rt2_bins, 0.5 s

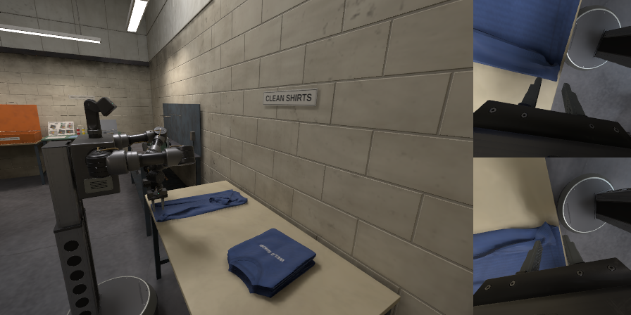R 324 -87 92, 0 1 -100, -100 2 0, 41. L 330 144 92, 1 -1 -100, -100 2 -1, 41. Base. Camera 118 -1366 722, 50 84 -24, 86 -51 2

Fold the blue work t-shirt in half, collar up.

0 129 138 88 128 128 128 161 126 129 89 128 128 128 160 128 128 128
